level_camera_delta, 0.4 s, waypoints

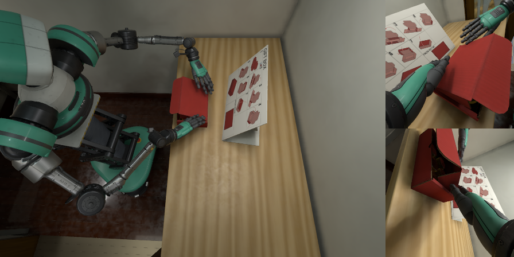R -32 920 367, 51 86 -8, 51 -22 83, 29, tips 55 104 75, 27 145 95, 4 150 106, -18 145 98, -40 123 85. L -16 902 651, -20 93 -29, -71 7 71, 27, tips 55 -104 74, 26 -139 102, 4 -153 102, -17 -144 98, -39 -121 88. Base. Camera 1758, -3 92 40, 100 3 0

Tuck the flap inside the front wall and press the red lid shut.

R500503500498500501497t499501499i502496505m500503496r500499500l500500500 L501536485496498509501t500500500i500495494m500500500r500500500l500500499 B500500500
